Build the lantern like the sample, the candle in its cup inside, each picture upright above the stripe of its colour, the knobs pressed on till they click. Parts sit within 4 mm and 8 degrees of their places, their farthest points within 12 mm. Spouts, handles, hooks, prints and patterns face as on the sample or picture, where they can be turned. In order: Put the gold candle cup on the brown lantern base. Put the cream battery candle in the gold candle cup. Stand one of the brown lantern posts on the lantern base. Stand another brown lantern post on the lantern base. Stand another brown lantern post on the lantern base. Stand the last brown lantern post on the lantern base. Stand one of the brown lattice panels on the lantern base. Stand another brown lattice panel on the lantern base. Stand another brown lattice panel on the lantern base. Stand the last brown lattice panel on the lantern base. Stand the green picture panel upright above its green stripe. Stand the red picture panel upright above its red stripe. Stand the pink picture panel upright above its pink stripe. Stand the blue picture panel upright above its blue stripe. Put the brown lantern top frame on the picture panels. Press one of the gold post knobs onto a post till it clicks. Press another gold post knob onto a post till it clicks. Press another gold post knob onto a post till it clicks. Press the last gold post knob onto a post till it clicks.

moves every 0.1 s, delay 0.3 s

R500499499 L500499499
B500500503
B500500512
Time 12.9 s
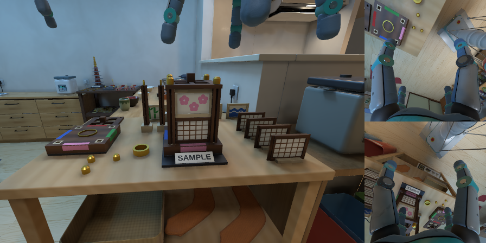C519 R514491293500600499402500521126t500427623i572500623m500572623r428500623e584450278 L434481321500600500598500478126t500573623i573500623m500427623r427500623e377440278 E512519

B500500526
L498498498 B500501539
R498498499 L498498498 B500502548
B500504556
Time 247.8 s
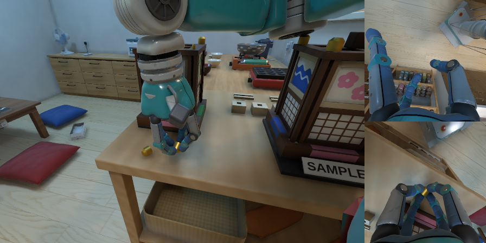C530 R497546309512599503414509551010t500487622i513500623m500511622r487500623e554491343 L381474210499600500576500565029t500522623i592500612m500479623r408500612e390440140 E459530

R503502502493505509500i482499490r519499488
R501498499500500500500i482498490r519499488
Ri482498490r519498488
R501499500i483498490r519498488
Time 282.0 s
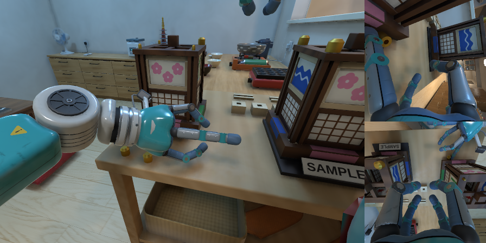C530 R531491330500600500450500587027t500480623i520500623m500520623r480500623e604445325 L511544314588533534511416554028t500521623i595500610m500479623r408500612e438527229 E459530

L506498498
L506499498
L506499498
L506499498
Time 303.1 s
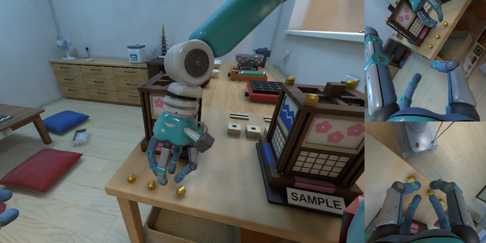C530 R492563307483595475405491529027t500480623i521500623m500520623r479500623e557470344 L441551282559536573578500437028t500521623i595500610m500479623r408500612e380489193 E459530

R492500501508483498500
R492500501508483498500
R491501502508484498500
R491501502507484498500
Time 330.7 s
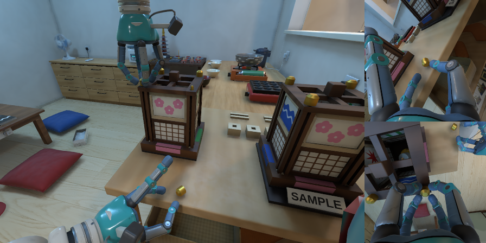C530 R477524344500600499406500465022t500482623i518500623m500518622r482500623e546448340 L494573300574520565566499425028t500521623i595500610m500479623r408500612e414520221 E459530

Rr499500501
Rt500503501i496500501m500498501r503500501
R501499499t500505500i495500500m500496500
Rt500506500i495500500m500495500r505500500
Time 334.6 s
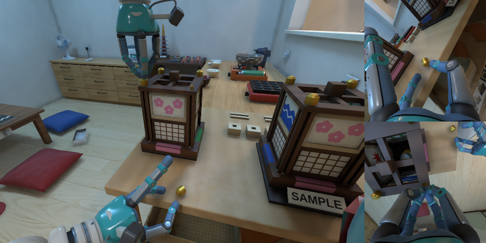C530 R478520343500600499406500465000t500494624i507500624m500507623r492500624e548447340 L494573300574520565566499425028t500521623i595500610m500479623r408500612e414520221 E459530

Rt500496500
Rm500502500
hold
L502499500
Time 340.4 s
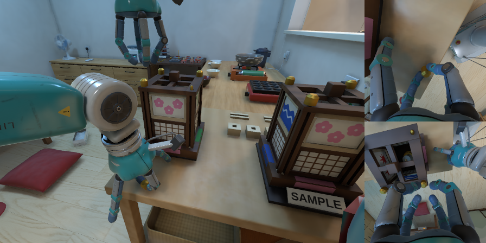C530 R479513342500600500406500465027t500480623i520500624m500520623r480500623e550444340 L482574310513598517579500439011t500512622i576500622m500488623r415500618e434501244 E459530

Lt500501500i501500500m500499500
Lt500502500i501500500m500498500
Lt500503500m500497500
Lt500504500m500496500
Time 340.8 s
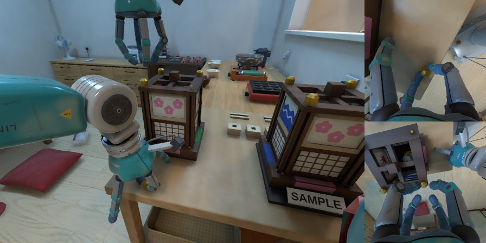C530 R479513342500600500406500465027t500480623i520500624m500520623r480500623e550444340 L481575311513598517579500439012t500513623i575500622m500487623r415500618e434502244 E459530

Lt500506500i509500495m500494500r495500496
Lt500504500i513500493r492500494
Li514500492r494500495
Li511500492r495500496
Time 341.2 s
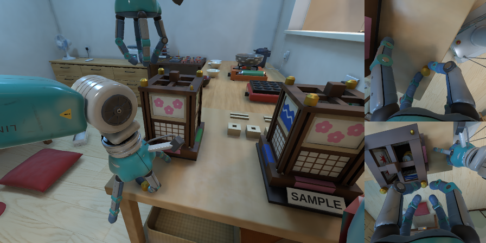C530 R479513342500600500406500465027t500480623i520500624m500520623r480500623e550444340 L481575310513598517579500439019t500517623i576500622m500484623r415500618e434502244 E459530

L501498499r496500496
L501493499i505500495r494500495
L500487499i507500494
L496480496
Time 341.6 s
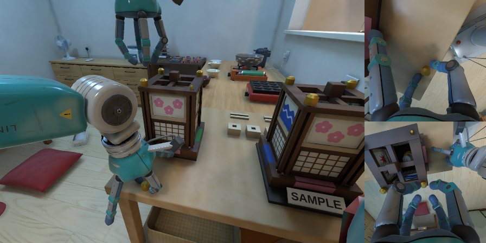C530 R479513342500600500406500465027t500480623i520500624m500520623r480500623e550444340 L481575310513598517579500439026t500520623i591500613m500480623r409500613e434502244 E459530

L490475491
R500498494 L479474484i502500498
R501498487 L468476478
R501498476e499492497 L461479475
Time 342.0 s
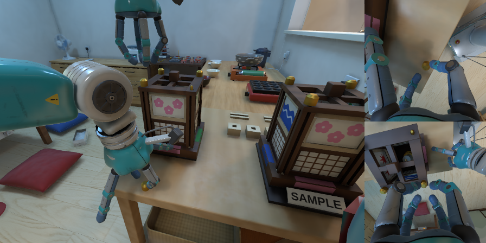C530 R479513342500600499406500465027t500480623i520500624m500520623r480500623e550444339 L480568309513598517579500439027t500520623i596500609m500480623r404500609e431499244 E459530

R501499466 L460482474
R501503457 L459482473
R502509453 L459482474
R502521459 L459482474
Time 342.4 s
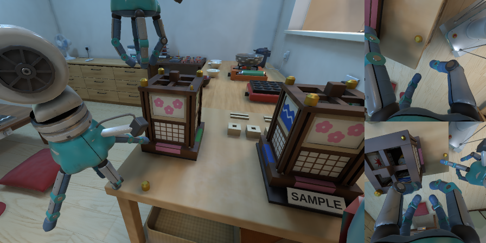C530 R479513335500600500406500465027t500480623i520500624m500520623r480500623e550442339 L466559300513598517579500439027t500520623i596500608m500480623r404500608e414493238 E459530

R501534469 L461483475
R501544481e483517503 L464484478
R501548490 L470487481
R502549493 L479490486
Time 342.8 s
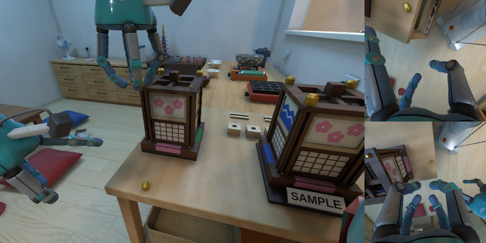C530 R480520317500600500406500465027t500480623i520500624m500520623r480500623e546441338 L448552289513598517579500439027t500520623i596500608m500480623r404500608e397488226 E459530

R502549494 L488493491
R501548494500500501500 L495496496
R501546494e486529500 L499498499
R501539496e488524499
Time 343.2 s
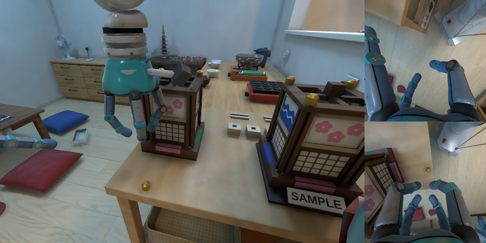C530 R480542312500600500406500465027t500480623i520500624m500520623r480500623e539451340 L436547282513598517579500439027t500520623i596500608m500480623r404500608e387484215 E459530

R500530497
R501520498
R501513498
R501505499
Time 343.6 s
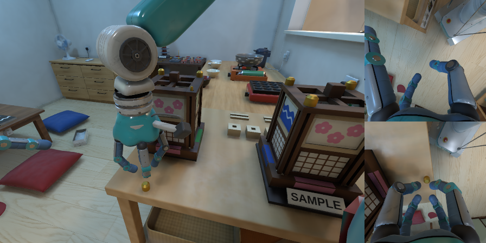C530 R480562310500600499406500465027t500480623i520500624m500520623r480500623e533465340 L435547281513598517579500439027t500520623i596500608m500480623r404500608e387484213 E459530

hold
R501499500
hold
R500499500
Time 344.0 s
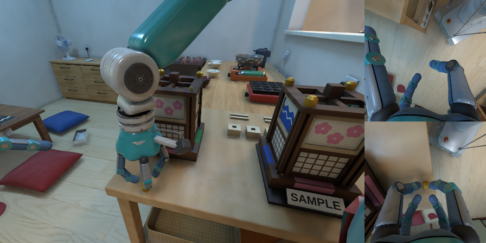C530 R480567310499600500406499465027t500480623i520500624m500520623r480500623e531470339 L435547281513598517579500439027t500520623i596500608m500480623r404500608e387483213 E459530

R499502499
R498506498
R499511498
R499513499
R500511499
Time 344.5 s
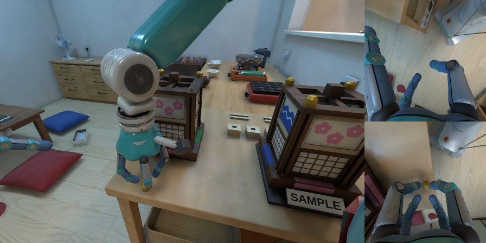C530 R480568310499600500406499465027t500480623i520500624m500520623r480500623e531470339 L435547281513598517579500439027t500520623i596500608m500480623r404500608e387483213 E459530

R500506499
R500502499
hold
R501499500
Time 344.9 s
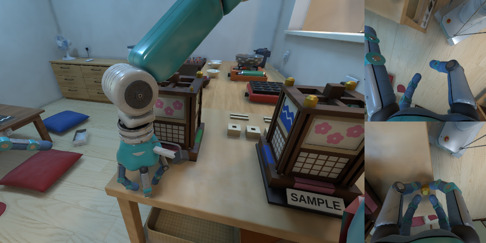C530 R479573310500600499406499465027t500480623i520500624m500520623r480500623e529475338 L435547281513598517579500439027t500520623i596500608m500480623r404500608e387483213 E459530

Rt500505500i495500500m500496500r505500500
Ri494500500m500495500r506500500
Rt500506500
Rt500506500i494500500m500495500r506500500
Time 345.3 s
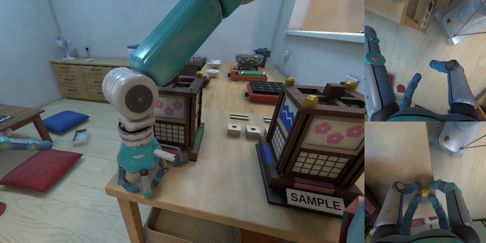C530 R479574310499600500406499465027t500480623i520500624m500520623r480500623e529475338 L435547281513598517579500439027t500520623i596500608m500480623r404500608e387483213 E459530

Rt500505500i494500500m500495500r506500500
Rt500500499i498500499m500497500r502500499
Rt500506496i490500494m500491495r510500494
Rt500512493i482500489m500483490r518500489
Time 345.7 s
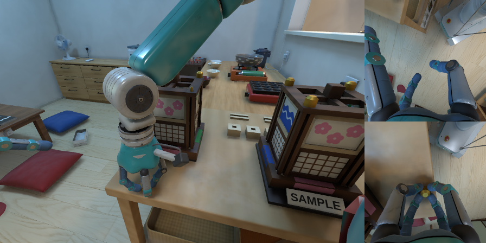C530 R479574310499600500406499465016t500486624i515500624m500516623r485500624e529475338 L435547281513598517579500439027t500520623i596500608m500480623r404500608e387483213 E459530

Rt500517490i476500484m500477485r524500485
Ri477500485m500479486r522500486
Rt500515491i478500486m500479487
hold
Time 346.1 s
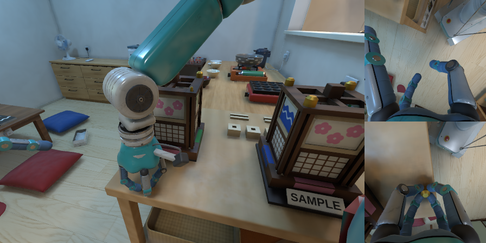C530 R479574310499600500406499465013t500487623i513500623m500514623r487500623e529475338 L435547281513598517579500439027t500520623i596500608m500480623r404500608e387483213 E459530

hold
R501494500
R502491501
R506490506
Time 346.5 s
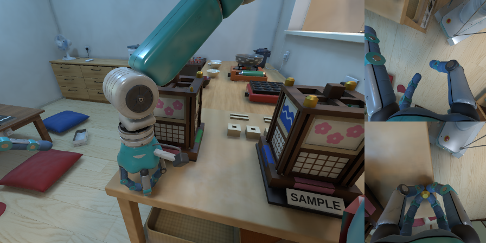C530 R479574310499600500406499465011t500488622i512500623m500513622r488500623e529475338 L435547281513598517579500439027t500520623i596500608m500480623r404500608e387483213 E459530

R510491511
R514491514
R514492515e515489505
R513493513
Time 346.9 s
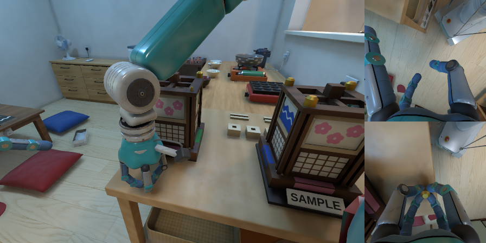C530 R481572311499600500406499465011t500488622i512500623m500513622r488500623e531473339 L435547281513598517579500439027t500520623i596500608m500480623r404500608e387483213 E459530

R510494510
R506496506
hold
hold
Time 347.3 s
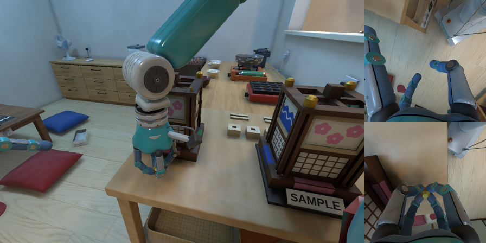C530 R486569317499600500406499465011t500488622i512500623m500513622r488500623e538469341 L435547281513598517579500439027t500520623i596500608m500480623r404500608e387484213 E459530

hold
R501492500
R501484501
R502474501
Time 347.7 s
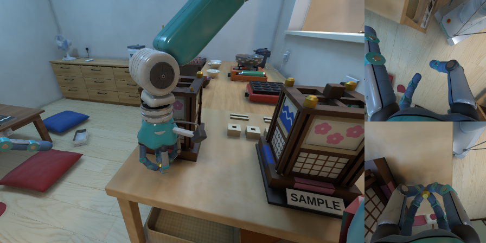C530 R487568319499600500406499465011t500488622i512500623m500513622r488500623e539469342 L435547281513598517579500439027t500520623i596500608m500480623r404500608e387484213 E459530

R503468501
R503464502
R503463502
R503464502
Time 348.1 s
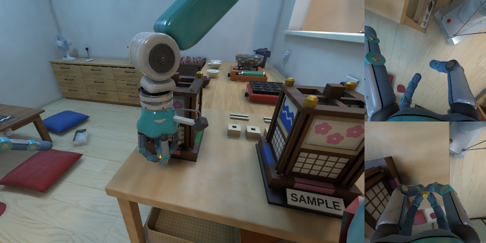C530 R488560320499600500406499465011t500488622i512500623m500513622r488500623e542464342 L435547281513598517579500439027t500520623i596500608m500480623r404500608e387484213 E459530

R503464502e511476496
R503464502
R503464502
R504463503
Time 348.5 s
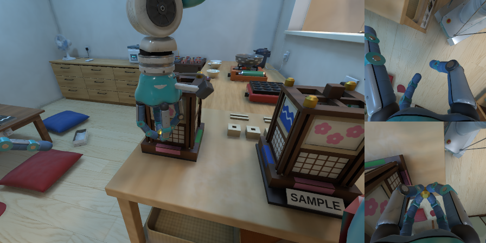C530 R489545321499600500406499465011t500488622i512500623m500513622r488500623e548455342 L435547281513598517579500439027t500520623i596500608m500480623r404500608e387483213 E459530

R505465504
R508467507
R512470512
R520479520
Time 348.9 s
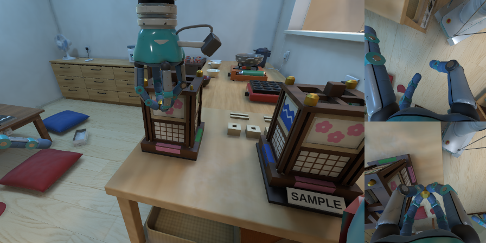C530 R491529322499600500406499465011t500488622i512500623m500513622r488500623e554445340 L435546281513598517579500439027t500520623i596500608m500480623r404500608e387483213 E459530

R526490526
R525499525e527501497
R521505520501500500500
R513508513
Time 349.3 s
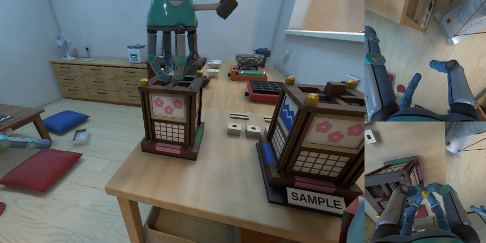C530 R497518329499600500406499465011t500488622i512500623m500513622r488500623e564440339 L435547281513598517579500439027t500520623i596500608m500480623r404500608e387483213 E459530

R508509506
hold
hold
R500499499i479499487r521499486
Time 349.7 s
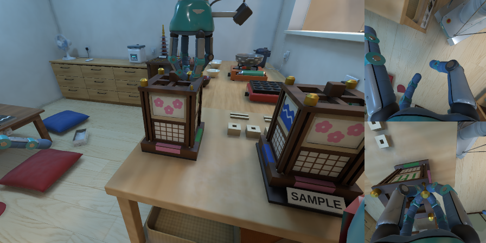C530 R505521337499600500406499465011t500488622i512500623m500513622r488500623e573442338 L435546281513598517579500439027t500520623i596500608m500480623r404500608e387483213 E459530

hold
hold
R500500499
R500501499
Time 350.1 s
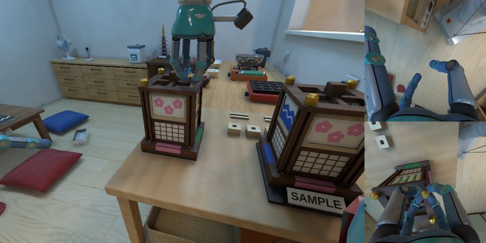C530 R505522338499600500406499465011t500488622i512500623m500513622r488500622e574442338 L435546281513598517579500439027t500520623i596500608m500480623r404500608e387483213 E459530

R500503500
R501504500
R501504499
R501503499i479499487r521499487
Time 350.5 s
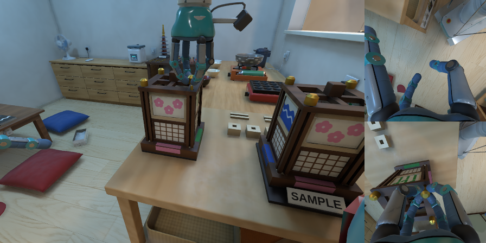C530 R505523338499600500406499465011t500488622i512500623m500513622r488500622e573443338 L435546281513598517579500439027t500520623i596500608m500480623r404500608e387483213 E459530

R500503499
R500503499
hold
hold
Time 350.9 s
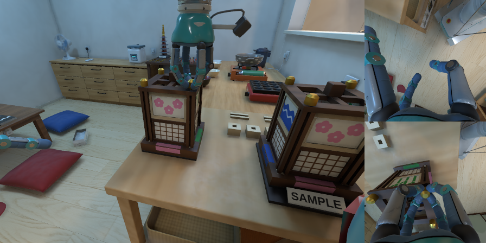C530 R505525338499600500406499465011t500488622i512500623m500513622r488500622e573444339 L435546281513598517579500439027t500520623i596500608m500480623r404500608e387483213 E459530

Rt500511494i484499491m500484491r516499491
Rt500504498i494500497m500494497r506500497
Rt500499500i501500500m500501500r499500500
Rt500498500i502500500m500502500r498500500
